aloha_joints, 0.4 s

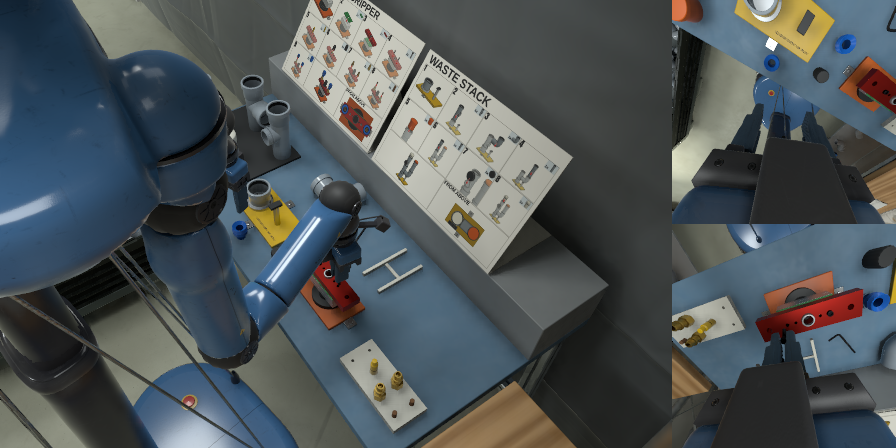R joints -12 -4 107 0 -103 -151, 401 -149 147, -1 0 -100, 29 96 0, 9. L joints -18 -12 124 0 -113 28, 338 132 201, 0 0 -100, 18 -98 0, 57. Torso joints 795. Base. Camera -120 -689 1204, 44 47 -77, 72 -69 0
[-0.316, -0.202, 2.168, -0.001, -1.967, 0.494, 0.60, -0.205, -0.071, 1.869, -0.001, -1.804, -2.642, 0.09, 0.795, 0.000, 0.000, 0.000]

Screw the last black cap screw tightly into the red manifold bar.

[-0.316, -0.202, 2.168, 0.000, -1.966, 0.494, 0.60, -0.223, -0.069, 1.843, -0.001, -1.776, -2.911, 0.00, 0.795, 0.000, 0.000, 0.000]
